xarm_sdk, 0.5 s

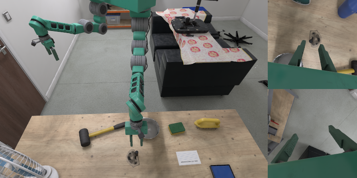R 520 -177 269, 0 0 -100, 0 -100 0, 104. L 561 707 122, 29 28 -91, 70 -72 0, 42. Base. Camera 801 918 908, -50 -47 -73, -68 74 -1
right.set_servo_cartesian([520.4, -176.8, 269.2, 180.0, 0.0, 0.0])
right.set_gripper_position(850)
left.set_servo_cartesian([560.7, 707.4, 122.4, 180.0, -24.0, 44.3])
left.set_gripper_position(342)
base.move(0.0, 0.0, 0.0)

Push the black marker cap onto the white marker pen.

right.set_servo_cartesian([520.4, -176.7, 230.1, 180.0, 0.0, 0.0])
left.set_servo_cartesian([560.7, 707.5, 84.0, 180.0, -24.0, 44.4])
base.move(0.0, -0.1, 0.0)
